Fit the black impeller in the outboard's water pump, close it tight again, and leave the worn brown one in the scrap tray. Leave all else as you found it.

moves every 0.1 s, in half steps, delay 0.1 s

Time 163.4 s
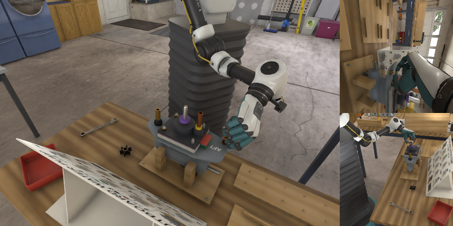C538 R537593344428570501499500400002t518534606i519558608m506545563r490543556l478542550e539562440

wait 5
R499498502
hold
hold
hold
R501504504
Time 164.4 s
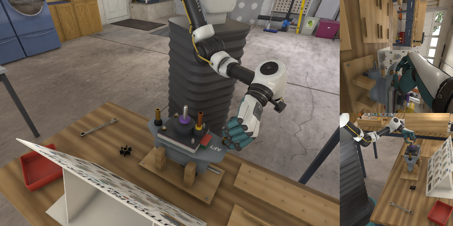C538 R536593343428570501500501400002t518534606i519558608m506545563r490543556l478542550e539562439

R502512507
R502512507
R501504504497500501500t500503498i501496498
Rt500501500i500499500
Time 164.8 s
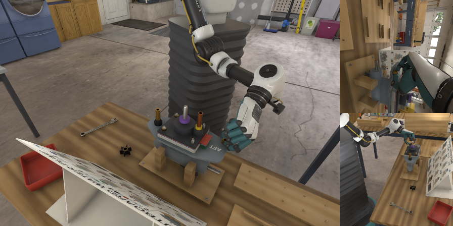C538 R536595344428570500500500400002t518534606i519558608m506545563r490543556l478542550e538563440

Rt500499500i500501500
Rt500497500i499503500
Rt500495500i499504500
hold
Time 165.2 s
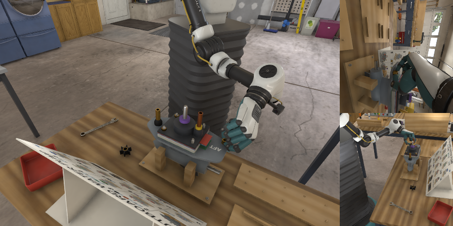C538 R536595344428569500500500400007t518531606i518561608m506545563r490543556l478542550e538563440

Rt500498500i500503500m500499504r500498504l500498503
Rm500499506l500499503
Rm500500506r500498507l501498506
Rm500500506r500500504l501499503
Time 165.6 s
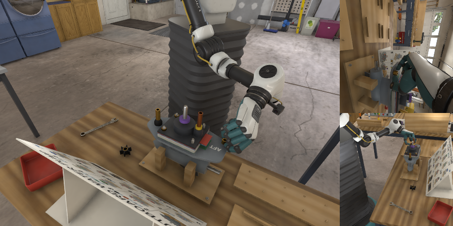C538 R536595344428569500500500400010t518529606i518564608m506544567r490541559l478541553e538563440

Rm500499505r500500504l500500502
Rm500499504l500500502
Rr500500502
Rt499500501r500500502
R500490500501500498500t500501501l500500502
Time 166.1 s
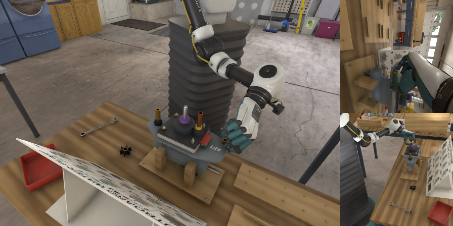C538 R536595344428569500500500400010t518529606i518564608m506543574r490541565l478540558e538563440

R498476499499502496500t500501500r500499501
R489466490496504486500
R472464476491510470500
R445464456485512452500
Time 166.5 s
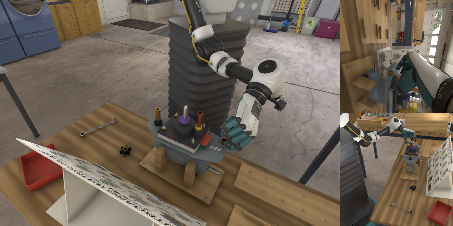C538 R534591342435576500497498400009t518530606i518564608m506543574r490540566l478540559e536563438

R418462436479514440500l501499500
R400462434477510437500
R398464446480506442500
R406470472485500451500
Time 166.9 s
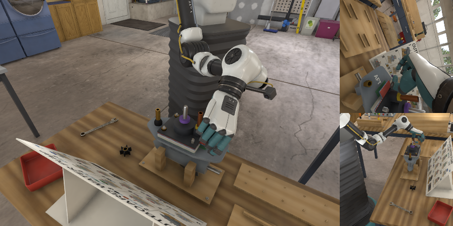C538 R521586331463593494488489401009t518530606i518564608m506543574r490540566l479539560e523564433

R416478498488494460500
R424486531494488468500
R427492557500482477500
R433500578508474482500
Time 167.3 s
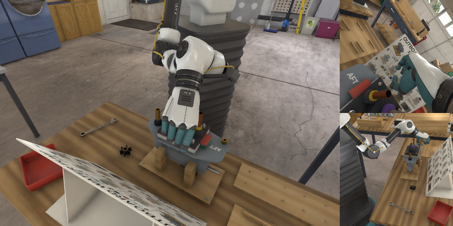C538 R504583333490599486490485402009t518530606i518564608m506543574r490540566l479539560e488564436

R443508592517470487500
R460514590522470491500
R477518572522478493500
R491516545515486494500
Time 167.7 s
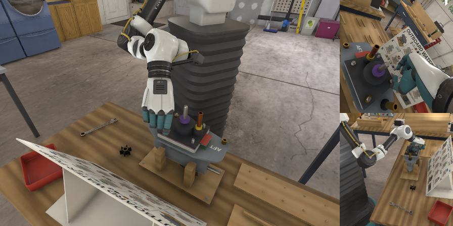C538 R495586349499600497508497400009t518530606i518564608m506543574r490540566l479539560e458552446

hold
R501500504503498499500
hold
hold
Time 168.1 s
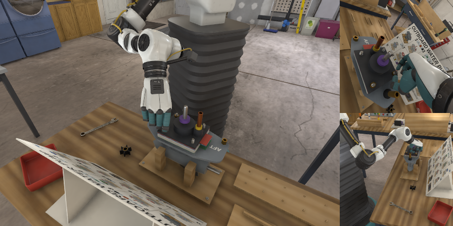C538 R495587352500600500510500401009t518530606i518564608m506543574r490540566l479539560e453548447

hold
hold
R503498499
hold
R503498499
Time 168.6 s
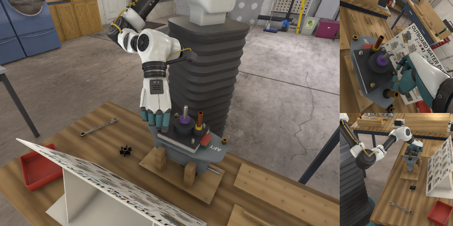C538 R495587351500600500510500401009t518530606i518564608m506543574r490540566l479539560e454549446

hold
hold
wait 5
R502504501500542500500i500499500
R502512501500584500500
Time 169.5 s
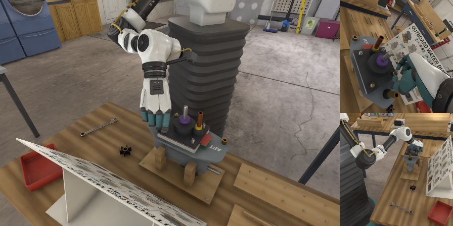C538 R494587351500600500504500400009t518530606i518564608m506543574r490540566l479539560e456551447

R506516502500612500500
R506514502499608502500t499505500i500495500
R506508502501576503500
R504504501501540503500t500504500i501495500
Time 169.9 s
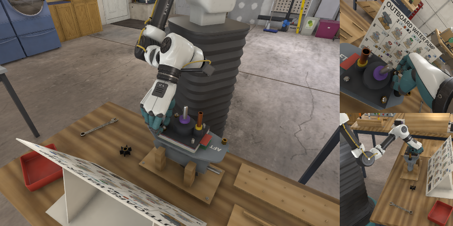C538 R495590351501600500443500418003t517533606i518560608m506543574r490540566l479539560e483566445

Ri500499500
R499498502500494500500t501500499i501497498
R500500500500456500500t501506496i501492495m500500498r500500498l500501498
R501500498500418500500i501493496m500500497r500500497l500500497
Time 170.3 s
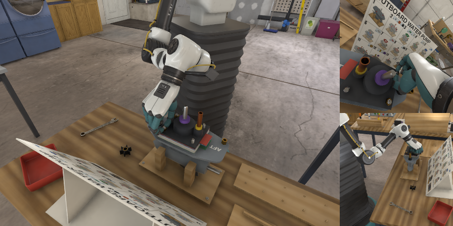C538 R495591351500600500446500416003t518533606i518559607m506543573r490540566l479539559e482566445

R501498498500392500500i501494497m500500497r500500497
R501498498500390500500t500505498i501495498l500500499
R502498501498422499500t500501499i500498499m500500501r500500501l500500501
R504498501498470499500t499499500i500501500m500500502r500500502
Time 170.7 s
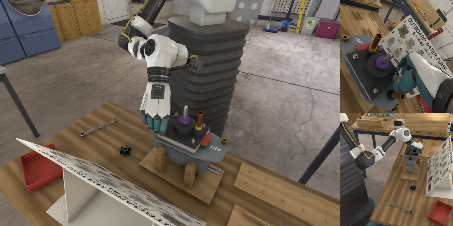C538 R495590351499600500502500400002t519534606i518559607m507543571r490540563l479539557e462556447

R504498501500532500500t500496501i500503500
R505498504500580500500t500496500
R505498504500608500500t500498500i500503500
R505496504500608500500t499505500i500496500m500500502r500500501l500500502
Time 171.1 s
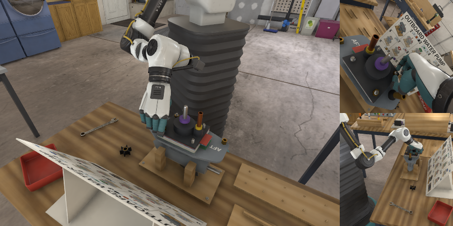C538 R494591351500600500469500405008t518530606i518562607m507543573r490540565l479539558e472562447

R504496501500576500500t499504501
R502496501499540502500t499504500
R499498502499512502500t500503500i500501500
R501498503499494502500t500501499i500498499
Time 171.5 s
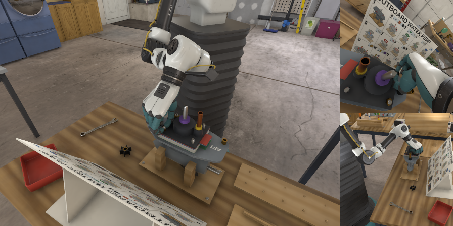C538 R495591351500600500439500421002t517534607i518559608m507543574r490540566l478539560e485567444

R500498500500456500500t501502498i501496498m500500498r500501499l501500498
R499498497500418500500r500501498
R498496499500392500500t501503499i501496499m500500497l500501498
R500498500500390500500t500503499i500497499
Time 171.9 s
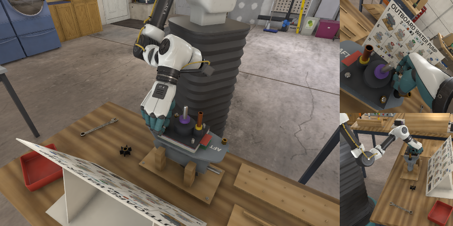C538 R495591351500600500477500403002t519534606i519558607m507543572r490541564l479539558e469561447

R502498501500424500500t499501500i500499500m500500501l500500501
R504498501501470498500t499499500i500501500r500500501
R506498502501532498500t499496500i500504500
R503500503500580500500t500496501
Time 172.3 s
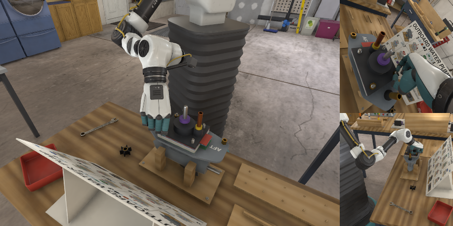C538 R494591351500600500503500400004t518532606i519559607m507543573r490541564l479539559e459554447

R505498504500608500500t500498500i499504500
R505496504499608502500t500505500i500496500m500500501r500499501l500500501
R506496502499578502500
R504496501499540502500r500500501
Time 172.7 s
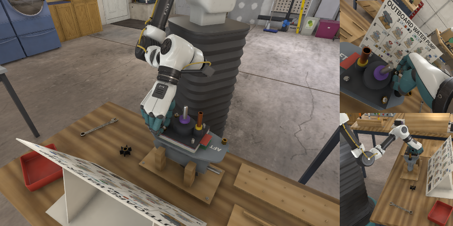C538 R495591351500600500443500418003t518533607i518559608m507543574r490540565l479539559e483566445

Rt500500499i500498499
R499498502500492500500t501502498i501497498m500500499r500500499l500500499
R500498500500456500500t501503498i501496498m500500498r500500498l500500498
R500498500500418500500r500500498
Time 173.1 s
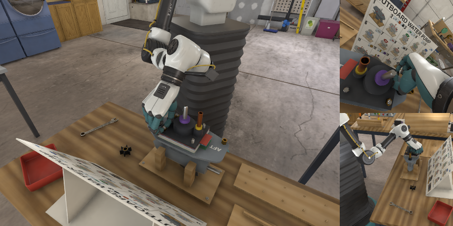C538 R495591351500600500446500416003t518533606i519559607m507543573r490540565l478539559e482566445

R501496498500392500500t500504499m500500498r500501498l501500498
R500498500500392500500t499503499
R502498501500424500500t499501500i500499500m500500501r500500501l500500501
R504498501499470497500t500498500i500502500m500500501
